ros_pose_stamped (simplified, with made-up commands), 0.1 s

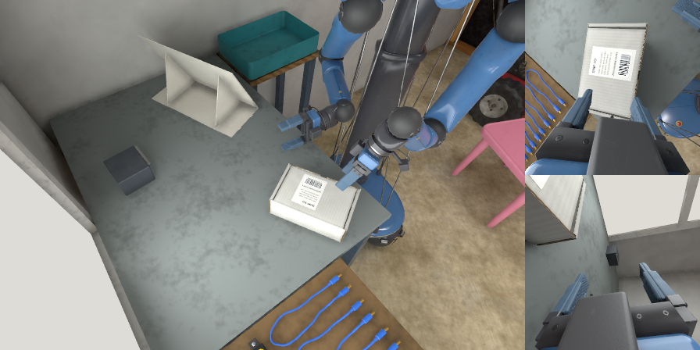R 284 -394 977, 51 -85 -14, 7 -12 99, 94. L 445 -209 1005, 14 -45 -88, -90 31 -31, 71. Base. Camera 976 -380 1720, -58 -7 -81, -12 99 0
right_pose: {position: {x: 0.2839, y: -0.3939, z: 0.9775}, orientation: {x: 0.727, y: 0.201, z: 0.176, w: 0.633}}
right_gripper: {position: 0.0940}
left_pose: {position: {x: 0.4449, y: -0.2087, z: 1.0053}, orientation: {x: 0.537, y: -0.808, z: 0.232, w: 0.065}}
left_gripper: {position: 0.0708}
base: {forward: 0.0000, left: 0.0000, turn_left: 0.000}

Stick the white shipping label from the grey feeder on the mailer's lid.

right_pose: {position: {x: 0.2838, y: -0.3940, z: 0.9773}, orientation: {x: 0.727, y: 0.201, z: 0.176, w: 0.633}}
left_pose: {position: {x: 0.4607, y: -0.1624, z: 1.0216}, orientation: {x: 0.515, y: -0.811, z: 0.277, w: -0.007}}
left_gripper: {position: 0.0888}
base: {forward: 0.0001, left: 0.0000, turn_left: 0.000}
